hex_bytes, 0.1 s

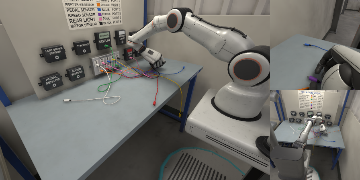R 180 401 1061, 29 86 42, 83 -1 -56, 13, tips 24 42 155, 24 91 156, 9 62 105, -14 57 94, -30 55 84. Base. Camera 422, -1 52 86, 100 2 0

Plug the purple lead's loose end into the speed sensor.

7E181F8398207FF7C8E91800800800800800800800800800800800800800800800800800800
